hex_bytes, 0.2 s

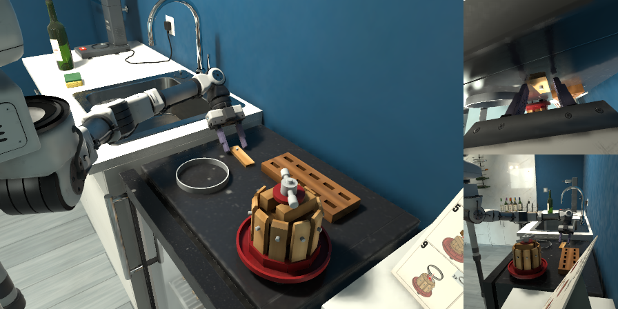R 9 551 911, 32 71 -63, 89 0 45, 50. Base. Camera 568, 0 54 84, 100 0 0

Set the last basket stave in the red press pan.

800800800800800800D66800800800
